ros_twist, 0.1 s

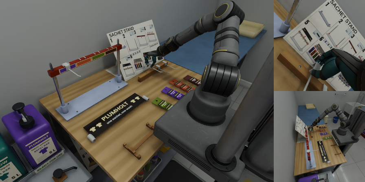R 519 -225 82, 13 0 -99, 99 0 13, 23, tips 13 21 104, 18 57 105, 3 58 105. Base. Camera -43 551 628, 50 -59 -63, -74 -67 4

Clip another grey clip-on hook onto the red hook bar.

twist: {linear: {x: 0.105, y: 0.062, z: 0.194}, angular: {x: 0.00, y: 0.00, z: 0.00}}
gripper: {position: 0.009}
thumb: {thumb_x: 0.000, thumb_y: 0.000, thumb_z: 0.000}
index: {index_x: 0.000, index_y: 0.000, index_z: 0.000}
middle: {middle_x: 0.000, middle_y: 0.000, middle_z: 0.000}
cmd_vel: {linear: {x: 0.000, y: 0.000}, angular: {z: 0.00}}
